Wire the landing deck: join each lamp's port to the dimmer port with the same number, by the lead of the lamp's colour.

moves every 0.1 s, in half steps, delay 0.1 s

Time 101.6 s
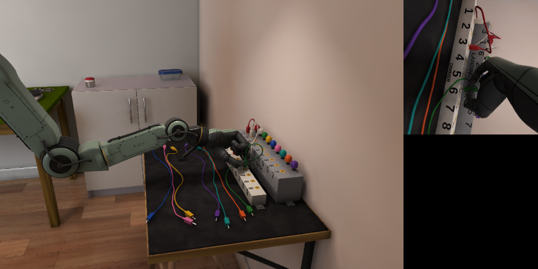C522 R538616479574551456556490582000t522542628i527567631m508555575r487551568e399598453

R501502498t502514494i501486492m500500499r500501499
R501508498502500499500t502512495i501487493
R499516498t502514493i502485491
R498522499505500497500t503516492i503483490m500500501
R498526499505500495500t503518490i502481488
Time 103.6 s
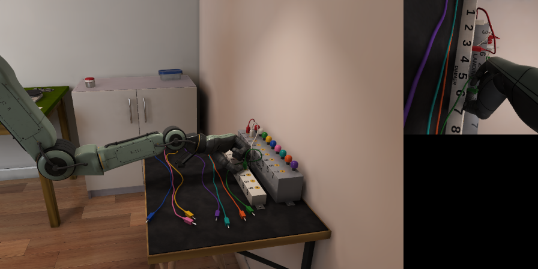C522 R537620479576550460555482581010t522536629i524577630m508553588r487549579e396599452

R464478519i500499500
R458468518502502499500t499502500
R469466498509510496500
R483470477518518496500
R494474461522522496500
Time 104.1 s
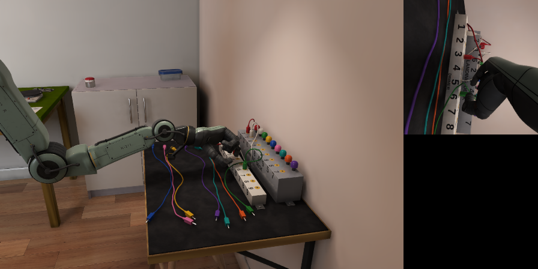C522 R528613482576551459557478579011t522535629i524577631m508552590r487548579e389602452

R500474452524526494500
R503472451524528494500
R502474453524526494500
R501478457524526494500
R501482459524528494500
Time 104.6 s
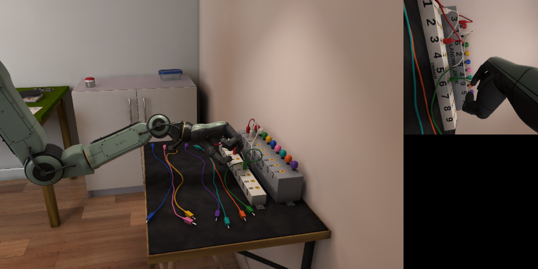C522 R527606468567558455573457553010t522536629i524577631m508552590r487548579e388603450

R502484461524528494500
R502490463524526494500
R501496467524526494500
R501500471524528494500
R502504476524528494500
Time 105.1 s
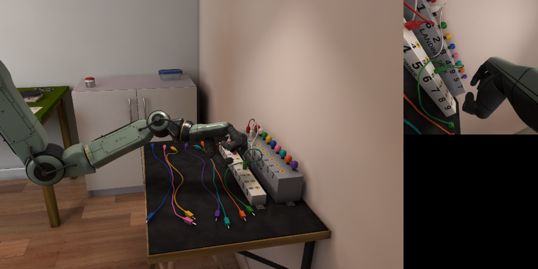C522 R527603459559566454580445524010t522536629i524577631m508552590r487548579e389602450

R502508478524526494500
R501510480524526494500
R501510480524528494500
R501512480524528494500
R501512480524526494500
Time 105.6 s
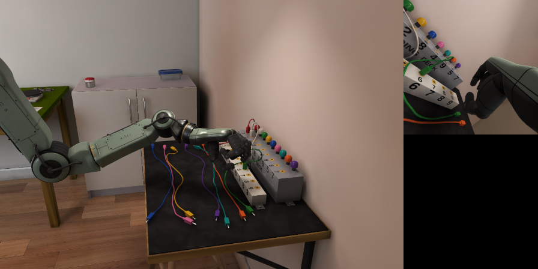C522 R527606452552574456578439489010t522536629i524577631m508552590r487548579e393601452

R501512480524526496500
R501512480524528496500
R501512480524528494500
R501512482524526494500
R499512479526526495500
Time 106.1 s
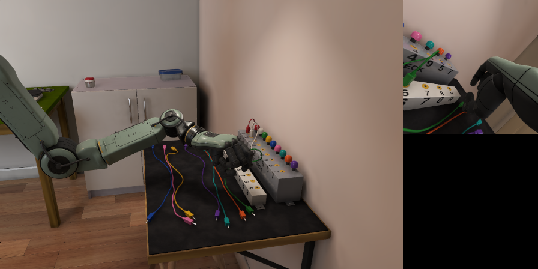C522 R528610447545581462567441455010t522536629i524577631m508552590r487548579e398598453

R500512477526526495500
R501512480524526496500
R501512480524526496500
R501512480524528494500
R499512479526528495500
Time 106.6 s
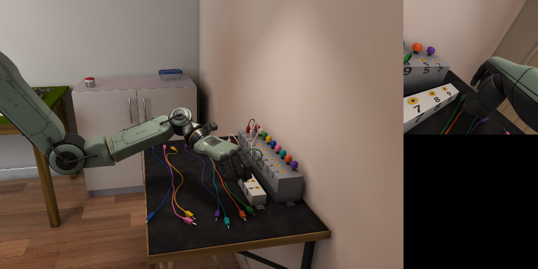C522 R528613441542587472549453427010t522536629i524577631m508552590r487548579e404595454

R500512477526526497500
R500512477524526496500
R499512479524526494500
R499510481524524494500
R499508487515516498500
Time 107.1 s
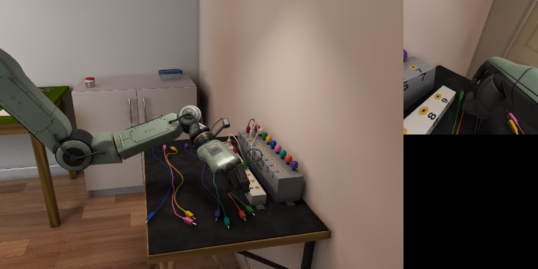C522 R528617436541590484525472408010t522536629i524577631m508552590r487548579e410592453

hold
hold
hold
R517522505
R533544507
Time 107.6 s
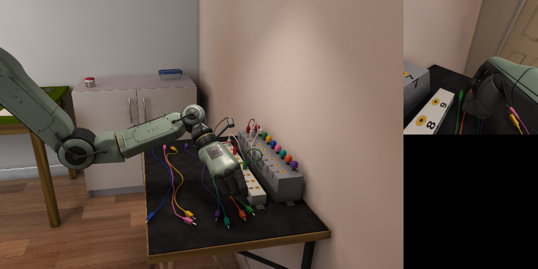C522 R527618434541590487518478404010t522536629i524577631m508552590r487548579e412591452

R527548507
R514540502
R506526487
R505512472
R508506463
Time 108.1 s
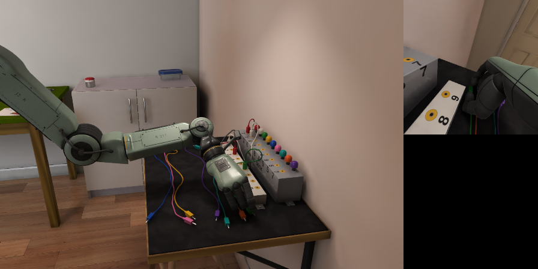C522 R533629433541590487518477404010t522536629i524577631m508552590r487548579e416588452

R509502459
R508500456
R507498458
R502486469t500501500
R496470484
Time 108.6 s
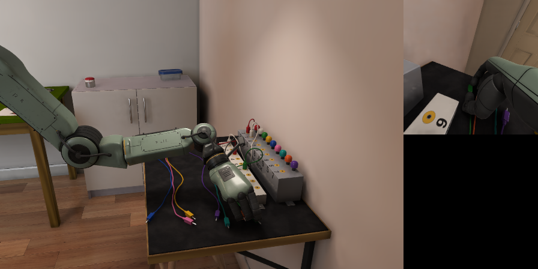C522 R535629423541590487519478404010t522536629i524577631m508552590r487548579e417588448

R490460497498498501500
R488458505495496503500
R492470508490488508500
R498486506484480512500
R503494505482476514500t500499500
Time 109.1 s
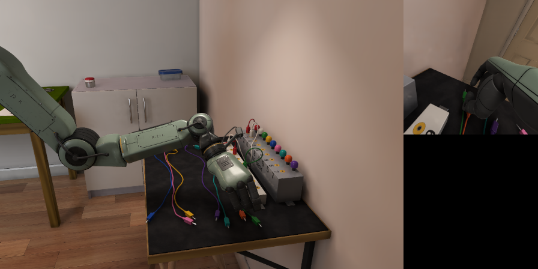C522 R533620422539591485524474406009t522537629i524577631m508552590r487548579e415589447

R503498505479474515500
R500498506477474515500
R500498506479474515500
R503500505479472515500
R503502505479472515500
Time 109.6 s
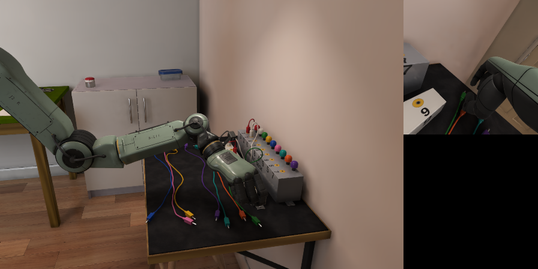C522 R533619423530592475550463422010t522536629i524577631m508552590r487548579e413591448

R501500504479474515500
R501498504479474515500
R501500504479474515500
R501502504479474515500
R500502506479474515500
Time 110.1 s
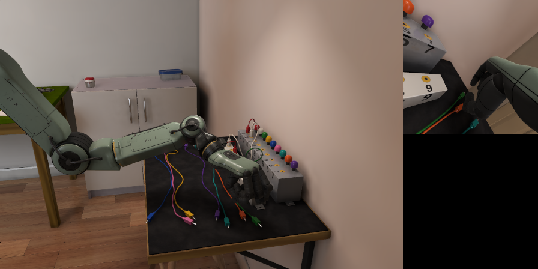C522 R533619424524590463574459446010t522536629i524577631m508552590r487548579e410592447

R500500506479472515500
R501498504479472515500
R501500504479474515500
R499502504479474515500
R499502504479474515500
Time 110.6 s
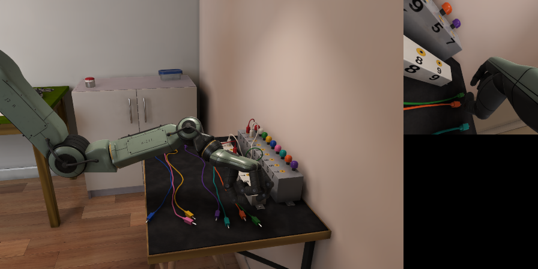C522 R534619425521584451590463476010t522536629i524577631m508552590r487548579e408594446

R501500504479474515500
R501500504479474515500
R499500504479474515500
R499502504479474515500
R498502506479472515500
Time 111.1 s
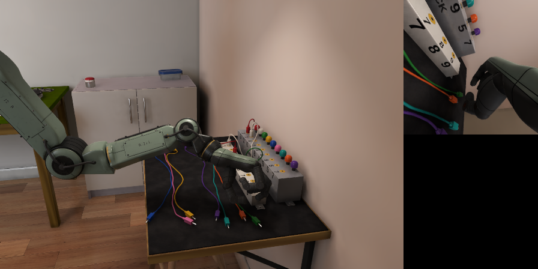C522 R534619426523576440597476507010t522536629i524577631m508552590r487548579e406595445

R498500506479472517500
R499500504479474517500
R499502504481476516500
R499502502489486510500
hold
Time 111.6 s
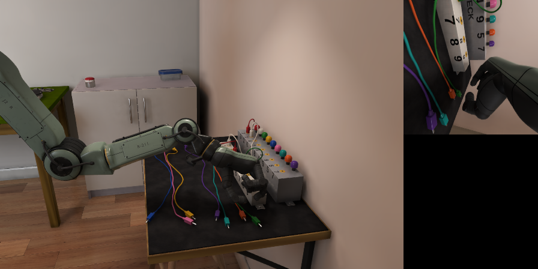C522 R534619427529567432593496536010t522536629i524577631m508552590r487548579e406595445

hold
R511514476500508500500
R521528454500516500500
R521534452500518500500
R516534465501514498500
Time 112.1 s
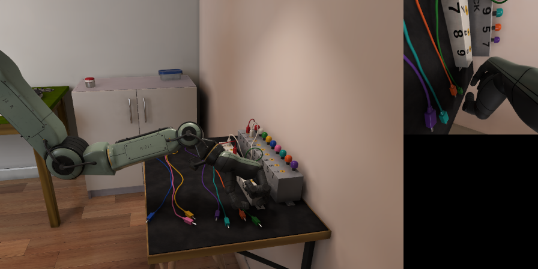C522 R536622421524567430595497530010t522536629i524577631m508552590r487548579e409593444

R506530487
R497528505500502500500
R492518514
R494508515
R495504509
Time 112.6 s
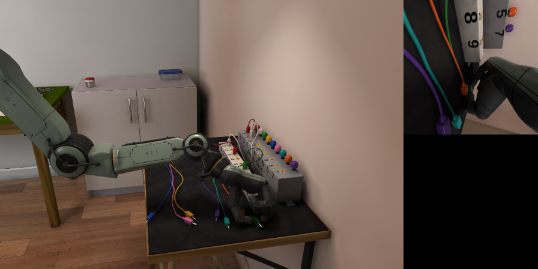C522 R537630419520567428597497524010t522536629i524577631m508552590r487548579e411592444

R497502503
R499502502t501500500
hold
Rt501502500i500498500
Rt501505500i501495500
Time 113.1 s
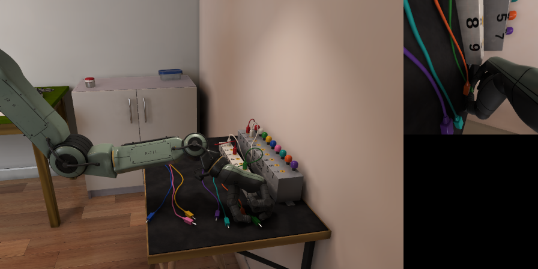C522 R536630420520567428597497524010t522536628i524577631m508552590r487548579e410593444

hold
Ri500495500
Ri500495500
Ri501495500
Rt500502500i501495500
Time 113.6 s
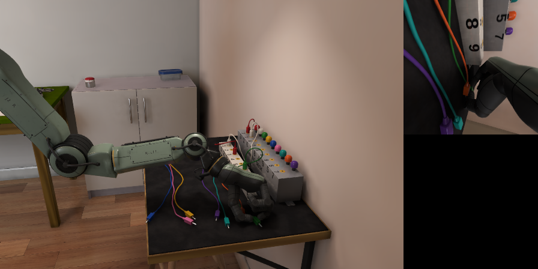C522 R536630420520567428597497524002t522541629i524571631m508552590r487548579e410593444

Rt499500500i500499499
Rt501506497i501493496m500500498r500500499
Rt502514492i503486491m500499496r500500496
Rt503520489i504480488
Rm500500496r500500496
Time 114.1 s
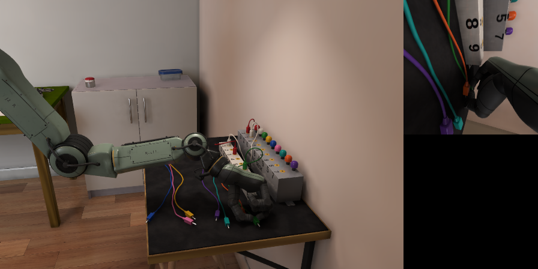C522 R536630420520567428597496524000t523542627i525569630m508552588r487548578e411593444

Rt502519490i503480488m500500496r500500497
Rm500500496r500500497
Rt503520489m500500496r500501497
R499500498m500500496r500501497
R498480499504502499500
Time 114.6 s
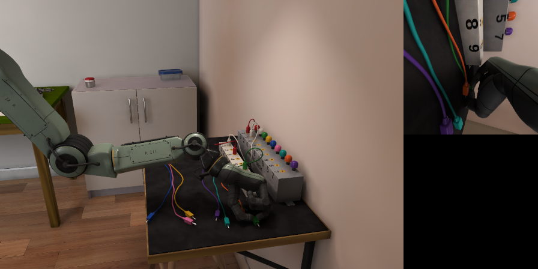C522 R536630420520567428597496524000t522543628i525568631m508552581r487549572e410593444

R497456503509506496500t503518490i504481488m500501497r500501497
R490444520516510494500t502514493i503485491m500501497r500501497
R481450538523514492500t502510496i502489494m500501497r500501497
R477454548528516489500m500501498r500501498
R476456551530518489500t502512494i503488492r500502499
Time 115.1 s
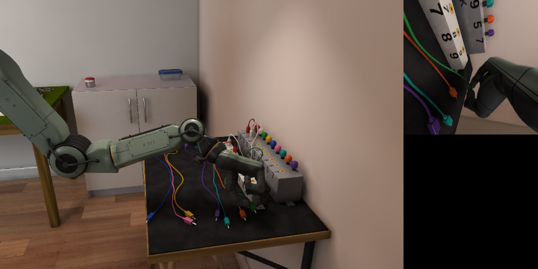C522 R534620424519574436598490516000t522543628i524568631m508553576r487550568e410593445

R474456551530518489500t502514493i503486491m500501500
R473456553530518489500t502516492i503484490
R473458553530520489500t502518490i503482488
R473458553530520489500t503520489i504480487
R477460554532518490500
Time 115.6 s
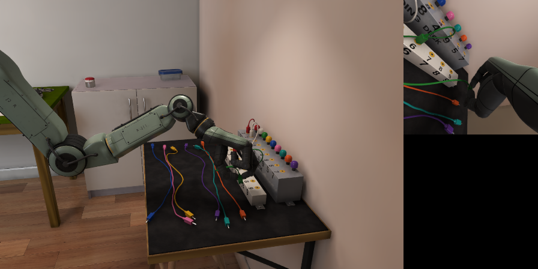C522 R526608440519588457597477494000t522543628i524568631m508554575r487552567e407594449

R482464553532518490500
R487468555530518489500
R491470556530518489500
R495474557530518489500t503518490i504481488
R499480558530518489500t503516491i504483489
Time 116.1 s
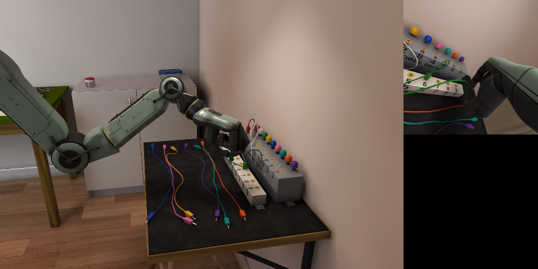C522 R522598458524596483590471467000t522543628i524568631m508554575r487552567e407594454

R503482559530518487500t502513494i503486492
R507484560532518488500t502515492i503485490
R511488561532518490500t502517491i503483489
R516492562530516489500t502519489i500481487
R520498563530516487500t503520489
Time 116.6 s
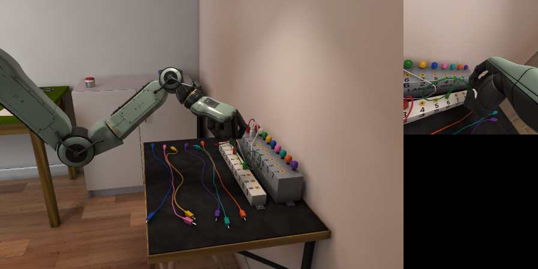C522 R524593476534594506579475444000t522543628i526568631m508554575r487552567e409591460

R525500563530518487500i503480487
R526502565530518489500
R526502565530518489500
R526502565532518488500
R528502565532518488500
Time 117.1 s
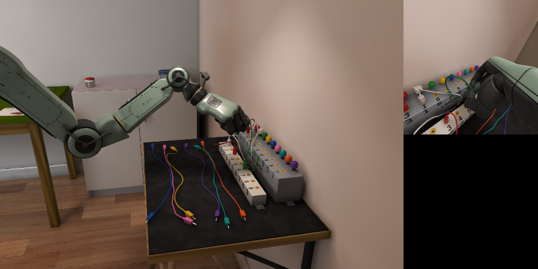C522 R531593493545586524567485427000t521543628i525568631m508554575r487552567e411588466

R528502565530516487500
R525504561528516487500
R515502537519510493500
hold
Rt505518490i504481487
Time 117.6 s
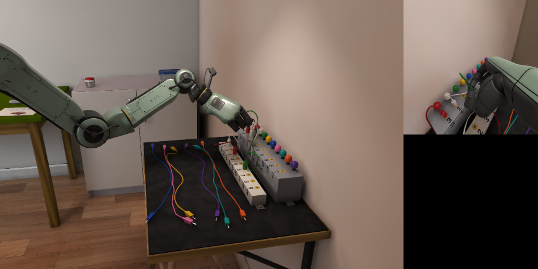C522 R538594509558573537555499416000t522543628i525568631m508554575r487552567e414584473

Rt504514492i503485490m500500499
Rt504510495i502489493m500501498r499500499
Rt503509496i502491494m500500499
hold
Rm500500501r500500501
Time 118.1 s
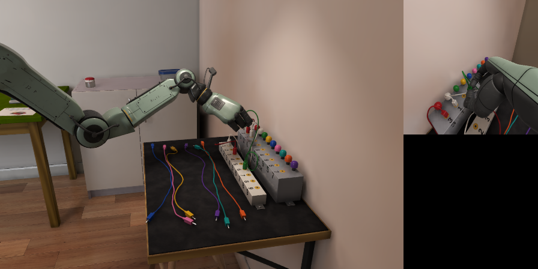C522 R538594509558573537555499416000t523542629i524568631m508555574r486552566e414584472

hold
hold
R524500504498500501500
R545500508
R549502509497500503500t501510495i502490494m500499501
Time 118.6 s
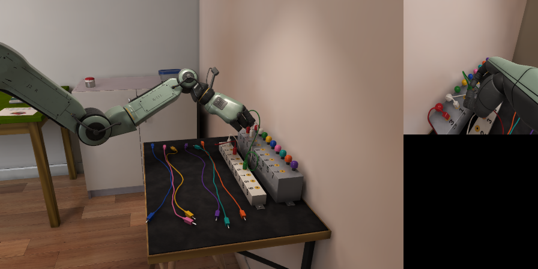C522 R541593510557573536555499416000t524542628i525568631m508555575r486552567e416582473

R542508507t501512494i502488493
R526518503t502514493i503486492
R510532501498500499500t502516491i503484490
R502540499t502516492
R498538499t501511495i499488493m500501499r500500499
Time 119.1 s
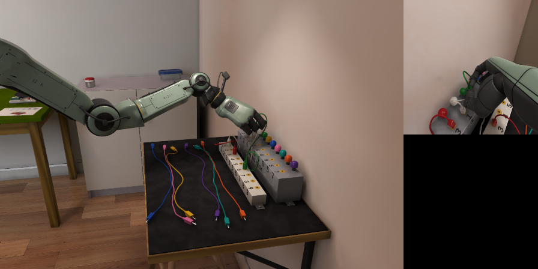C522 R549599511556575535555498416000t523543628i528567631m508554576r486552567e423575475

R498524499t501508496i498491494
hold
Ri502491495r500500501
hold
hold
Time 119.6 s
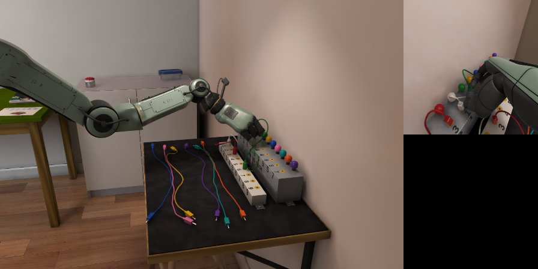C522 R549603511556575535555498416000t523542628i525568631m508555575r486552567e422576475

hold
hold
R501502498501500502500
R502506499
R502510499
R500512500
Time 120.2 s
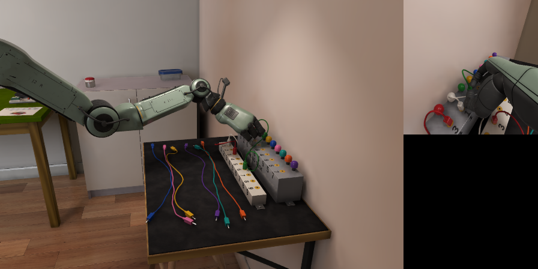C522 R549604511556575536555499416000t523542628i525568631m508555575r486552567e422576475

R498512499
R500512500
R500510500
Rt502512495i502489494m500499501
Rt502514493i502487492
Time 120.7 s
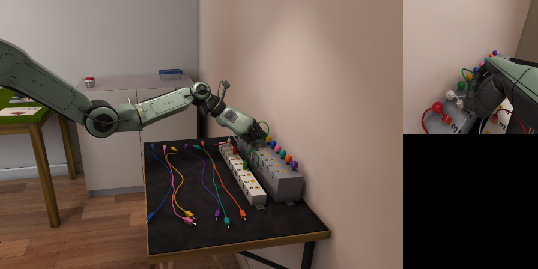C522 R549606511556575536555499416000t523542628i525568631m508555575r486552567e422576475

Rt503516492i503485491
Rt503518491i504484490
Rt503521489i504481488
R500508500
R500512500
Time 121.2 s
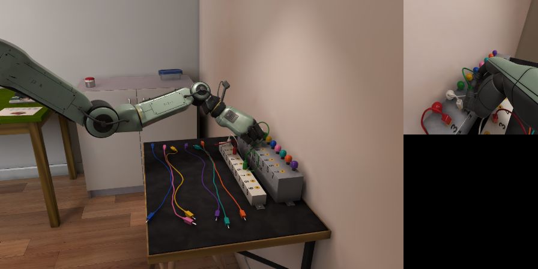C522 R549607511556575536555499416000t524542628i524568631m508554576r486552567e422576475

R502518501i504481487
R502524501
R502528501
R502532501
R502528501
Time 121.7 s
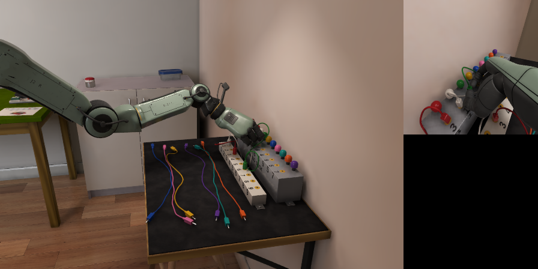C522 R549609511556575536555499416000t525542628i525568630m508554576r486552567e422576475

R500522500t500522488i504480488
R500522500
hold
hold
R502510501t499519490i503483490m500500501r500499501
